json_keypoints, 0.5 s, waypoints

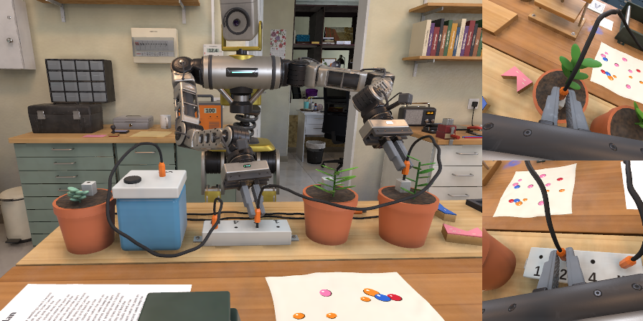R 647 18 912, 71 22 -67, 30 -95 0, 13. L 609 364 1012, 73 18 -66, 26 -97 2, 12. Base. Camera 1290 -36 1206, -96 3 -26, 3 100 1
{"right": {"points": [562.2, -8.7, 993.1, 641.9, 33.8, 912.5, 651.8, 2.7, 912.4]}, "left": {"points": [521.6, 342.7, 1091.4, 612.9, 348.3, 1012.0, 604.6, 379.5, 1011.3]}, "base": [0.0, 0.0, 0.000]}

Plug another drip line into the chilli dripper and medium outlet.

{"right": {"points": [562.8, -10.9, 970.9, 641.6, 24.9, 887.1, 647.8, 5.4, 887.1]}, "left": {"points": [522.4, 344.2, 1068.5, 609.5, 355.0, 986.1, 604.2, 374.6, 985.6]}, "base": [0.1, 0.0, 0.000]}
